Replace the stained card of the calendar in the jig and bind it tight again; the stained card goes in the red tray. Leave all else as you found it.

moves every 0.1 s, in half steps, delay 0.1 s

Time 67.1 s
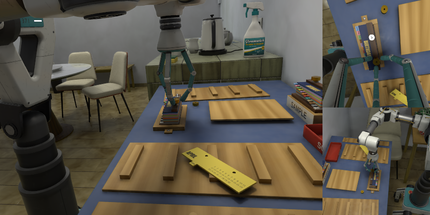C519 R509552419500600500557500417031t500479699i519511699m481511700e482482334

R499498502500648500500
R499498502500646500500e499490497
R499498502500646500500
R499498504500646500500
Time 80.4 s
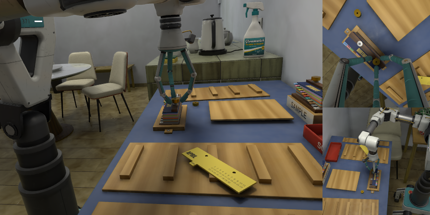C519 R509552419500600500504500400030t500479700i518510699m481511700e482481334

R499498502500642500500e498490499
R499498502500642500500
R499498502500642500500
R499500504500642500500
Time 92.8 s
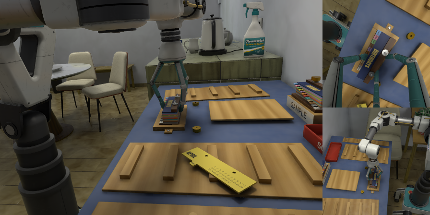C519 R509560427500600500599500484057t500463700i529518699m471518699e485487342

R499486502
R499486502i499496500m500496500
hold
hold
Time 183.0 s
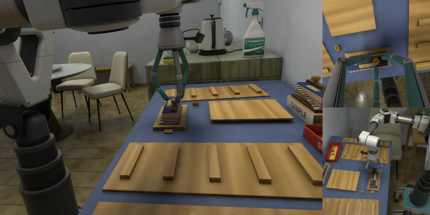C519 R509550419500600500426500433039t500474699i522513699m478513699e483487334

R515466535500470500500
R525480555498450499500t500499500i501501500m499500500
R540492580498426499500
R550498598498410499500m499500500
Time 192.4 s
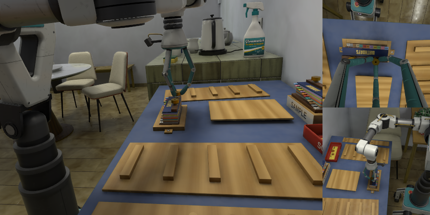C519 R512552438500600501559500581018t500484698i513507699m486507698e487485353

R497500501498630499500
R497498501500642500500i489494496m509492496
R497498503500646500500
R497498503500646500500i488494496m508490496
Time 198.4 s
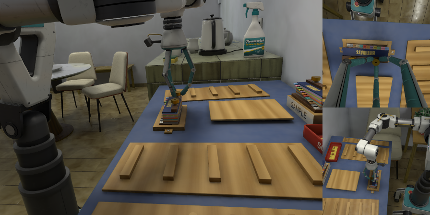C519 R512552438500600500557500582020t500484700i513509700m485509700e487485353

Rm511494496
R499498502498508499500i490493496m511494496
R499496502500550500500
R499496502500596500500i490492496
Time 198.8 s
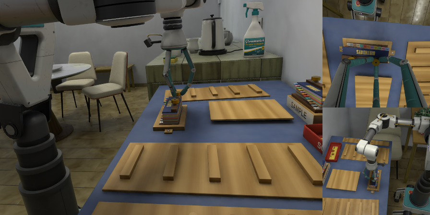C519 R512552438500600500557500582018t500485699i512508699m486508699e487485353

R497498501500630500500t500509497m511492496
R497498503500644500500i489493496
R497498503500648500500i488493495m510491496
R499498502500648500500
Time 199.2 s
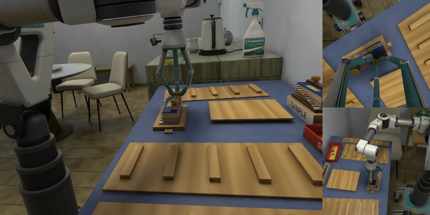C519 R512552438500600500596500529018t500485699i513507699m487509699e487485353

R499498502500648500500
R499498502500648500500
R497498501500646500500
R497498503500646500500
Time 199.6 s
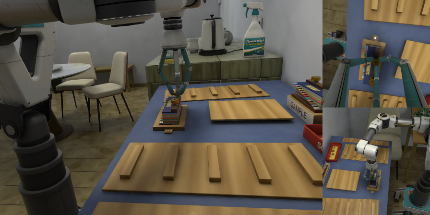C519 R512553438500600500582500443018t500485699i512507699m487509699e487485353

R497498503500648500500i488494496m509490496
R497498503500648500500
R497498503500648500500
R499498504500648500500
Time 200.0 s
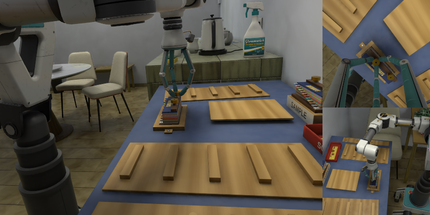C519 R512552438500600500507500400018t500485699i512508699m486509699e487485352

R499498504500648500500e501508503
R499498504500648500500
R499498504500646500500
R499498504500646500500
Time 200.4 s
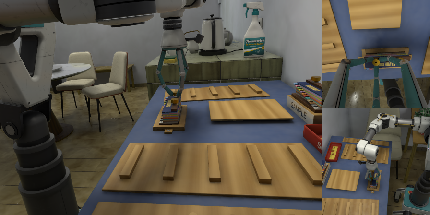C519 R512552438500600500426500433018t500485699i512508699m486508699e487485353

R499498504500648500500
R499498504500648500500
R499498504500648500500
R499498504500648500500
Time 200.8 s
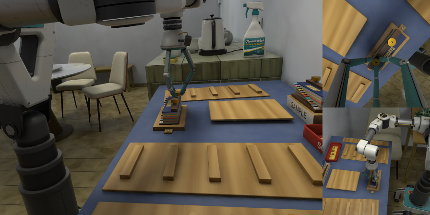C519 R512553438500600500401500515018t500485699i512508699m486508699e487485353

R499498504500648500500
R499498502500648500500t500507498i491494497m507492497
R499498502500648500500t500503499i497498499m502497499
R499498502500640500500t500499500i500501500m500501500
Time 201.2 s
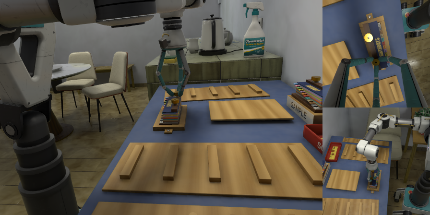C519 R511553438500600500451500587018t500484699i512507699m486508699e487485353

R499498502500598500500i501501500m499501500
R499498502500550500500t500499500i502502500m498501500
Rt500498500m497500500
Rt500498500i502501500m498501500
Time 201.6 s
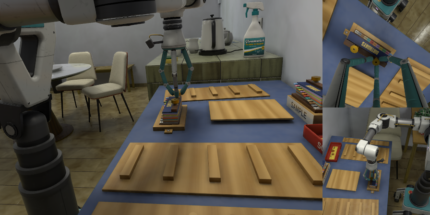C519 R512553438500600500513500599022t500482699i514508699m485510699e487485353

Rm499500500
R497498501500492500500t500499500i503501500m499500500
R497498501500450500500t500498500m499500500
R497498501500402500500i502501500
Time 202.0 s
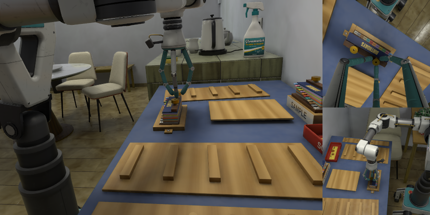C519 R512552438500600500513500599027t500480699i516510699m483510699e487485353

R499498504500368500500
R499498504498356499500
R499498502498354499500
R499498502498354499500
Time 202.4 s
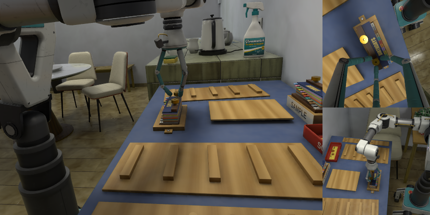C519 R512552438500600500448500585030t500479699i518511699m482510699e487485353

R499498502500354500500
R497500501500352500500
R497500503500352500500
R497498501500352500500
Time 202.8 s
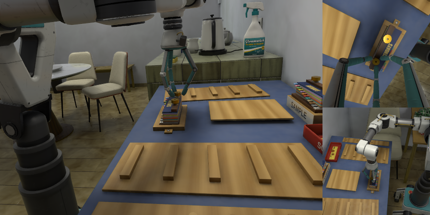C519 R512552438500600500401500513030t500479699i518511699m482510699e487485353

R499498502500352500500
R499498502500352500500
R499498502500352500500
R499498504500354500500
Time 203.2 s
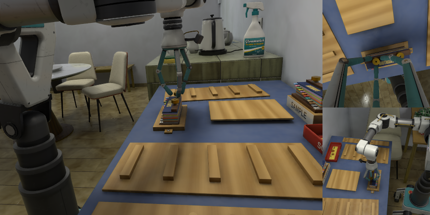C519 R512552438500600500428500430030t500479699i518511699m482510699e487485353

R499498504500354500500
R499498504500352500500
R497498501500352500500
R497498501500352500500
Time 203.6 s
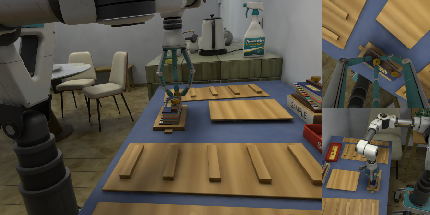C519 R512552438500600500510500400030t500479699i518511699m482510699e487485353

R499498502500354500500
R499500502500352500500
R499500502500352500500
R497500501500352500500
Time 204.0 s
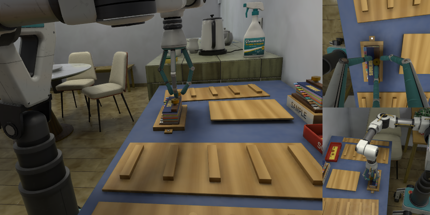C519 R512552438500600500584500445030t500479699i518511699m482510699e487485353

R497498501500354500500
R499498504500354500500t500502500i498499500m502499500
R499498504500352500500t500504500i496498500m504498500
R499498504500360500500
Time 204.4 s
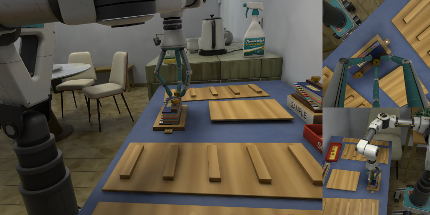C519 R512552438500600500595500531029t500479699i518510699m482510699e487485353

R497498501500402500500t500504500i496498500m503498500
R497498501500450500500t500504500i496498500m499501500
Rm499501500
Rt500502499i496497498m506497498
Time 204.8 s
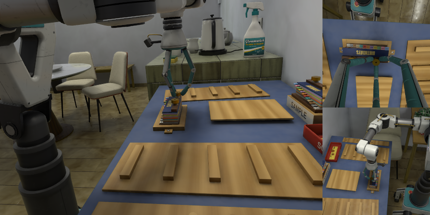C519 R512552438500600500557500582021t500484699i514509700m484509700e487485352

Rt500506497i492494496m511494496
R499498502498508499500t500504499i494495498m508496498
R499498502498550499500t500505499i493495498m507496498
R499498502500598500500t500506498i492494497m508495498
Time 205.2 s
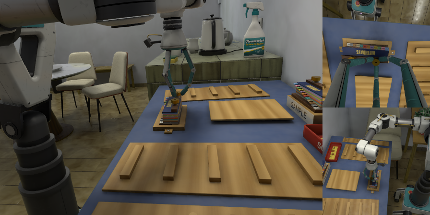C519 R512552438500600500559500581019t500484699i513508699m486509699e487485353

R499498502500632500500
R497498501500644500500i491495497m507493498
R497498503500646500500i490496496
R497498503500646500500t500507498m506492497
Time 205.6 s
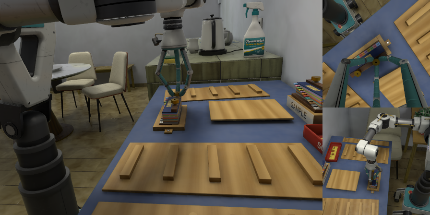C519 R512552438500600500598500517019t500484699i513507699m487509699e487485353

R499498502500646500500i489495496m507492497
R499498502500648500500t500508498m508492496
R497498501500648500500i490494496
R497498503500648500500t500509497i489493496m509492496
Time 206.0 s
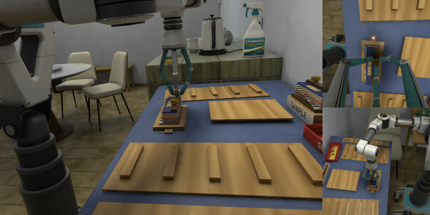C519 R512553438500600500575500434018t500485699i513507699m486509699e487485353

R497498503500648500500i488493495m510491496
R499500504500648500500
R499500504500648500500e500508500
R499498504500648500500
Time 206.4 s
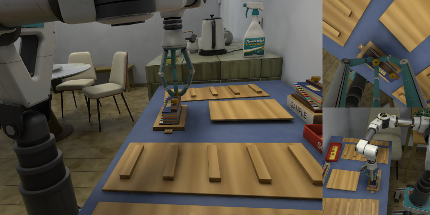C519 R512553438500600500495500400018t500485698i513507699m486509699e487484353

R497498503500648500500
R497498503500648500500i488492495m510490495
R497498503500646500500
R499498504500646500500
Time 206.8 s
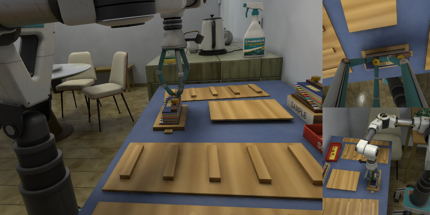C519 R512553438500600501419500441018t500485698i513507699m487508699e487485352

R499498504500648500500i487493495m508490496
R499498504500648500500
R499498504500648500500
R499498502500648500500
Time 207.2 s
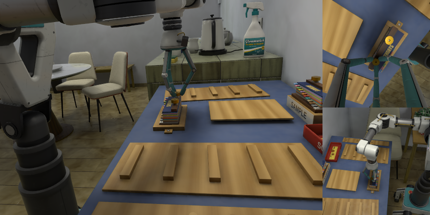C519 R511553438500600501404500526018t500484699i513507699m487508699e487485352

R499498502499648502500
R499498502499648502500t500508498i491495497m506493498
R499498502500648500500t500503499i497498499m502498499
R499498502500638500500t500499500i501500500m500501500
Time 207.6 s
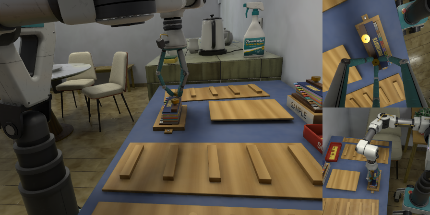C519 R511553438500600500461500592018t500484699i513507699m486508699e487485353

R499498502500598500500t500499500i501501500m499501500
Rt500498500i502501500
Rt500498500i502501500m498500500
Rt500498500i502501500
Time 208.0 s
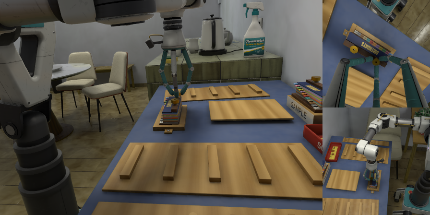C519 R512553438500600500513500599023t500482699i515508699m485510699e487485353

Rt500499500
R499498502500492500500i502502500m499500500
R499498502498450499500t500499500m498501500
R497498501498404499500
R497500503500370500500i501501500
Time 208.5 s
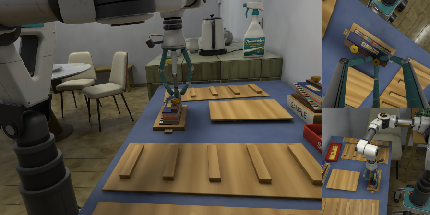C519 R512553438500600500505500600027t500480699i518510699m483510699e487485353

R497500503500358500500t500499500
R499498502500354500500
R499498502500352500500
R499498502500352500500
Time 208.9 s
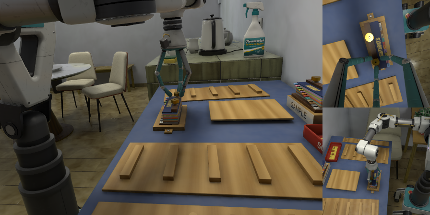C519 R512553438500600500431500572030t500479699i519510699m482511699e487485353

R499498502500352500500
R499498502501352498500
R497498503501352498500
R497498503501352498500
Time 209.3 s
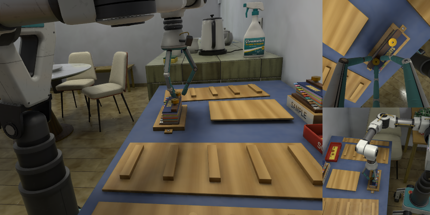C519 R512553438500600500400500490030t500478699i519510699m482511699e487485353

R497498501498354499500
R499498502498354499500
R499500502498352499500
R499500502500352500500
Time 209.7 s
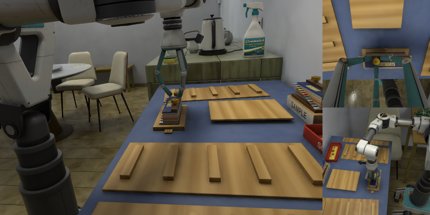C519 R512553438500600500445500416030t500478699i519510699m482511699e487485353

R499498502500352500500
R499498502500352500500
R497498503500352500500
R497498503500354500500
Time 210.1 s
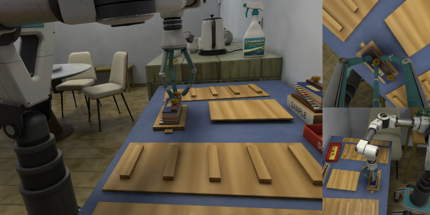C519 R512553438500600500532500405030t500478699i519510699m482511699e487485353

R497498503500354500500
R499498502500352500500
R499498502500352500500
R499498502500352500500
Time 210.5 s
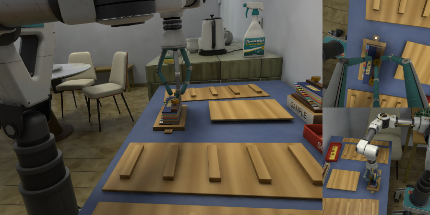C519 R511553438500600500594500465030t500478699i519510699m482511699e487485353

R499500502498354499500t500501500i498499500m502499500
R499500502498354499500t500503500i496498500m504498500
R499498502498360499500
R497498501500402500500t500503500i497498500m504498500
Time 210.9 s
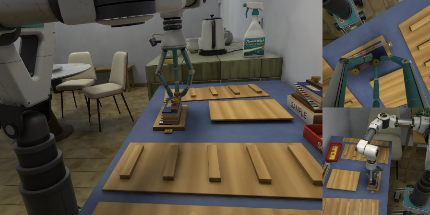C519 R512553438500600500586500551027t500480699i517510699m483510699e487485353

R497498503500450500500t500503500i497498500m504497500
R497498503500484500500t500503500i497498500m500499500
Rt500503501i501500500m499500500
Rt500501500i497498499m505498499
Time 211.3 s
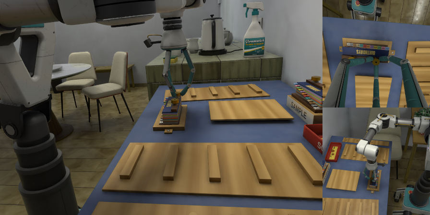C519 R512553438500600500556500583021t500483699i514508699m485508700e487485353

R499500502500508500500t500505498i492495497m512494496
R499500502500550500500m509495497
R499500502500598500500t500506498i491495497m509495497
R497498501500632500500i490496497m508494497
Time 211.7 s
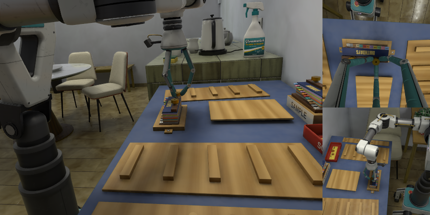C519 R512553438500600500563500578019t500484699i514507699m487508699e487485353

R497498501500644500500t500506498m508493497
R497498503500646500500m508492497
R499498504500646500500t500507498i490495497
R499498504500648500500t500508498i488494496m510491496
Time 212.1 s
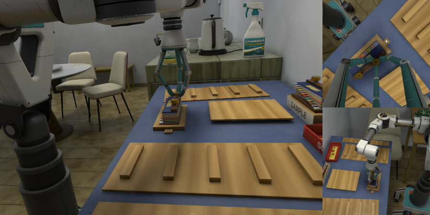C519 R512553438500600500600500506019t500484699i514508699m487508699e487485353

R497498501500648500500
R497498501500648500500t500508497i488493495m512491495
R497498503500648500500t500509497i487493495m513490495
R499498504500648500500m512490495e500510500
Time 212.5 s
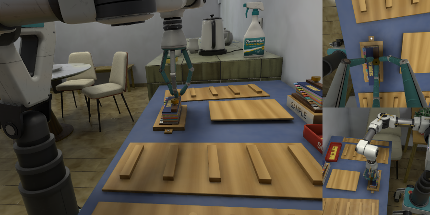C519 R512553438500600500567500426018t500484699i513508699m487508699e487484353

R499498504500648500500
R499500504500646500500
R499498504500646500500
R499498504500648500500
